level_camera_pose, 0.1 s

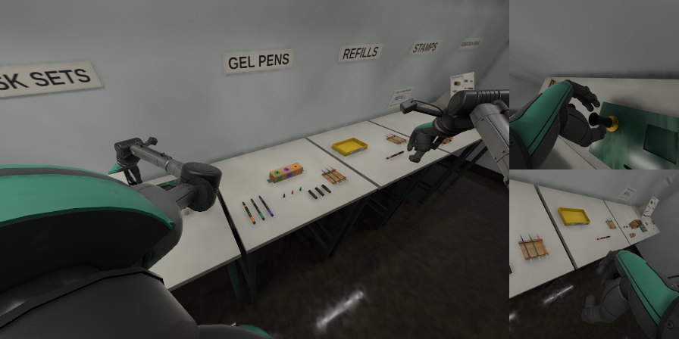R 486 313 446, 0 100 -1, 50 0 87, 26, tips 16 19 107, 16 76 108, 6 43 75, -10 40 66, -22 39 60. L -511 482 518, -2 100 -6, 94 0 -34, 34, tips 16 -22 124, 24 -71 125, 6 -71 125, -10 -40 66, -21 -39 59. Base. Head 35 38. Camera 580, -1 63 78, 100 2 0
R622578362500600499550500587026t500500500i500500500m500500500r500500500l500500500 L372621379498600494594500466034t500500500i500500500m500500500r500500500l500500500 B500500500 E500500

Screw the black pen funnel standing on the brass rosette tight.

R621578362500600499550500587027 L372621379509599495599491496034i500501500
